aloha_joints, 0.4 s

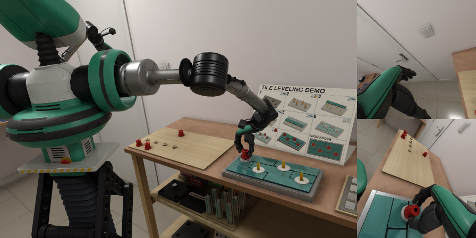R joints 81 110 -116 81 -33 53 80, 224 -600 921, 0 0 -100, 78 63 0, 35, tips 15 22 124, 24 72 126, 6 72 125, -10 39 64, -22 39 59. L joints 86 19 -50 87 47 -106 47, 547 61 1295, 0 0 -100, -100 0 0, 96, tips 15 12 123, 21 -106 124, 4 -106 125, -13 -107 122, -28 -104 102. Torso joints 373. Base. Camera -705 -555 1412, 92 21 -33, 18 -97 -13
[1.500, 0.333, -0.864, 1.522, 0.827, -1.856, 0.821, 1.00, 0.015, 0.012, 0.123, 0.021, -0.106, 0.124, 0.004, -0.106, 0.125, -0.013, -0.107, 0.122, -0.028, -0.104, 0.102, 1.409, 1.923, -2.026, 1.418, -0.580, 0.917, 1.390, 0.37, 0.015, 0.022, 0.124, 0.024, 0.072, 0.126, 0.006, 0.072, 0.125, -0.010, 0.039, 0.064, -0.022, 0.039, 0.059, 0.373, 0.000, 0.000, 0.000]

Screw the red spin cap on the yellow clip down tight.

[1.500, 0.334, -0.863, 1.524, 0.828, -1.857, 0.821, 1.00, 0.015, 0.012, 0.123, 0.021, -0.106, 0.124, 0.004, -0.106, 0.125, -0.013, -0.107, 0.122, -0.028, -0.104, 0.102, 1.383, 1.592, -2.004, 1.075, -0.755, 1.488, 0.689, 0.37, 0.015, 0.021, 0.124, 0.024, 0.071, 0.126, 0.006, 0.072, 0.125, -0.010, 0.040, 0.065, -0.021, 0.040, 0.059, 0.373, 0.000, 0.000, 0.000]
